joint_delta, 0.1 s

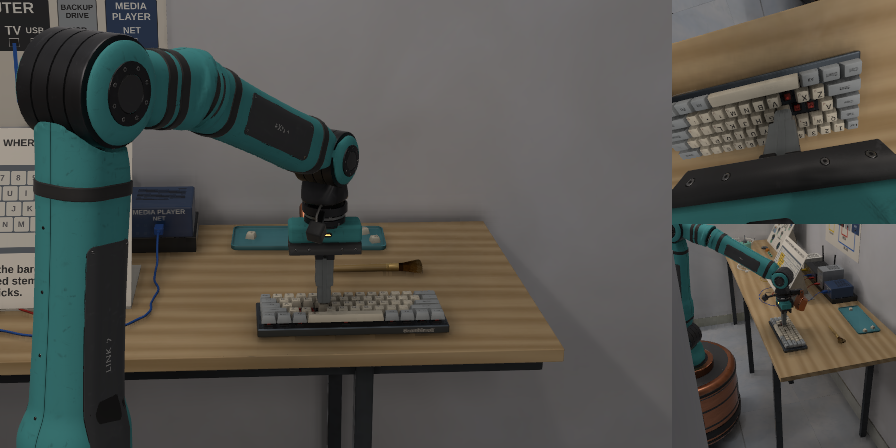R joints -13 1 115 0 64 -35, 618 134 810, 0 0 -100, -74 67 0, 0. Base. Camera -563 -982 1486, 69 64 -33, 68 -73 1

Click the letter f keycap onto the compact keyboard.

R499503506500492501500 B500500500
